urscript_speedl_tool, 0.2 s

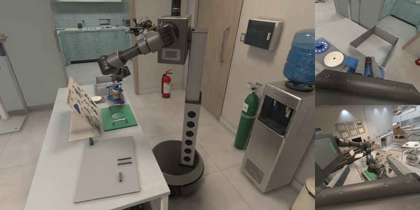R -203 235 1671, -20 7 -98, -98 2 20, 110. L -375 585 1501, -61 53 59, 69 0 72, 15. Base. Camera 749, 0 48 88, 100 0 0

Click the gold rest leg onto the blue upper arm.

speedl(in_tool([0.000, 0.000, 0.000, 0.00, 0.00, 0.00]), a=5) # right
rq_move(0) # right
speedl(in_tool([-0.022, 0.000, 0.016, 0.00, 0.00, 0.00]), a=5) # left
rq_move(255) # left
set_base([0.000, 0.000, 0.00])
